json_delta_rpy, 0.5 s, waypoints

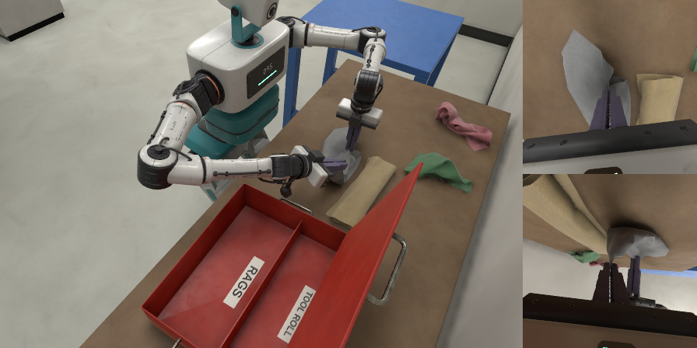R 481 -75 102, 36 81 -46, -92 40 0, 3. L 449 70 46, 1 0 -100, 99 12 1, 3. Base. Camera 704 -803 904, -38 53 -76, 81 59 1

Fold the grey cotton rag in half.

{"right": {"position": {"x": -18.5, "y": -7.2, "z": 18.6}, "rotation": {"roll": -3.8, "pitch": 1.6, "yaw": 3.3}, "grip": 0.01}, "left": {"position": {"x": -11.5, "y": 8.8, "z": 36.3}, "rotation": {"roll": 0.4, "pitch": 0.3, "yaw": -1.6}, "grip": 0.00}, "base": {"forward": -0.1, "left": 0.0, "turn_left": 0.0}}
